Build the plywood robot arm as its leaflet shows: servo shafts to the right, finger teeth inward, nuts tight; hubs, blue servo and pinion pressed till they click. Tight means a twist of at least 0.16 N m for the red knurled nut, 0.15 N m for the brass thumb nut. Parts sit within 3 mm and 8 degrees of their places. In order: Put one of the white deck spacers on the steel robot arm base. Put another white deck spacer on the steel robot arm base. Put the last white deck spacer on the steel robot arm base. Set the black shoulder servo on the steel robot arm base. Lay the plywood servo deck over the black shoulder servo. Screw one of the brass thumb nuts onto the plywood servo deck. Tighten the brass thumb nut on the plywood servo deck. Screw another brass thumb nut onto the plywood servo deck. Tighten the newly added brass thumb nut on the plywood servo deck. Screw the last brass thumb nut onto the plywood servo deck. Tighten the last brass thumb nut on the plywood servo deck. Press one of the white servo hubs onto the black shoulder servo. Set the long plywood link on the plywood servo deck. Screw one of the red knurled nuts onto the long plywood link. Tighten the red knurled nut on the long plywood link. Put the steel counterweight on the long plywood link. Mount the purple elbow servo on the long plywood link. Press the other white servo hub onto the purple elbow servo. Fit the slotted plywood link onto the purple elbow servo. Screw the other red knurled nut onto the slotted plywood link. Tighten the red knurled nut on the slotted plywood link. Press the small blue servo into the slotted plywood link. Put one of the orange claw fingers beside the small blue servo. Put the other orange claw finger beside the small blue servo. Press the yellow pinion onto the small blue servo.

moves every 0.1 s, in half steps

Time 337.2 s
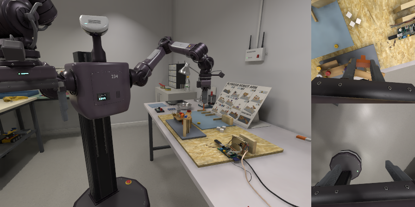C512 R431528330500600500426500433110e366456369 L568549461501600500478500402033e520462518

L405494454499520503500
L407498455498520501500
L415506458498518501500
L444522474501512502500
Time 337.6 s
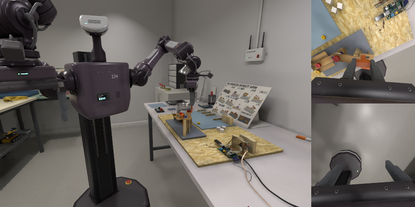C512 R431528330500600500426500433110e366456369 L548549451501600500464500407033e518461519

L476534487
L495524498498502501500
L498508501
hold
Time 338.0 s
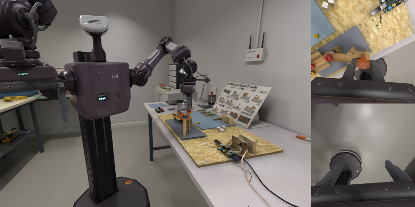C512 R431528330500600500426500433110e366456368 L545554449500600500461500408033e520462518

hold
hold
L500502500500498500500
L503504501
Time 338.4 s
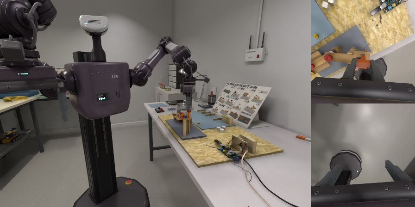C512 R431528330500600500426500433110e366456368 L545554449500600500462500408033e521462518

hold
L499502503
L496504501
L496504501
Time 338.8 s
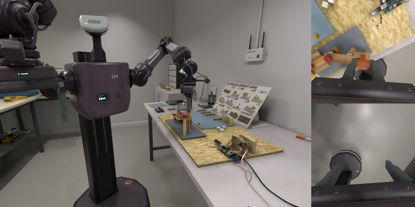C512 R431528330500600500426500433110e366456369 L545555449500600500462500407033e521463518

L499506503
L499510503
L498512501
L500510500
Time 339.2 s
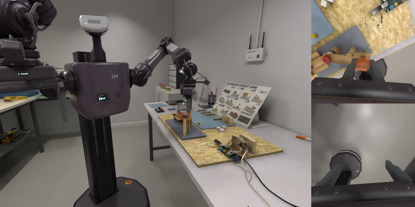C512 R431528330500600500426500433110e366456368 L545557450500600500462500407033e522463518

L500510500
L498510501
L498510501
L499510503
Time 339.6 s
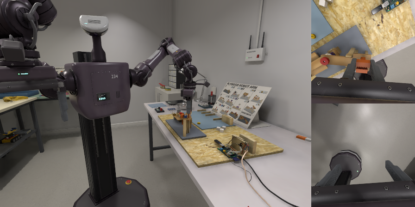C512 R431528330500600500426500433110e366456368 L545559449500600500462500407033e523464517

L499510503
L498508501
L498508501
L498510501
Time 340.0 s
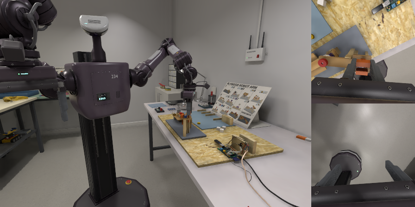C512 R431528330500600500426500433110e366456369 L545562449500600500462500407033e524465517

L499512503
L499510503
L498510501
L498510501
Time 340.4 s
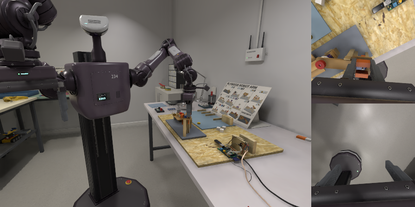C512 R431528330500600500426500433110e366456369 L545564449500600500462500407033e525466517

L499510503
L499508503
L498508501
L498508501
